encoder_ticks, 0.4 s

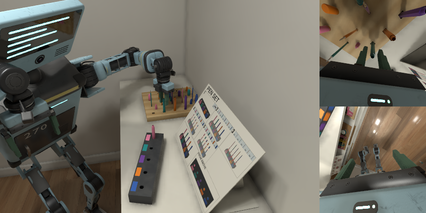R joints 150 35 -80 121 -56 99 -89, 347 -115 1065, 0 0 -100, 0 -100 0, 110. L joints 138 98 -98 120 -88 98 -80, 353 500 895, -1 0 -100, 98 -20 0, 30. Torso joints 335. Base. Camera 952 -259 1489, -54 65 -54, 79 62 -4
3760,2441,1135,3427,1410,3171,1040,110,3623,3164,931,3409,1051,3168,1139,30,335,0,0,2048

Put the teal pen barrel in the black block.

3760,2441,1135,3427,1410,3172,1040,110,3624,3163,932,3408,1052,3170,1139,0,335,0,0,2048
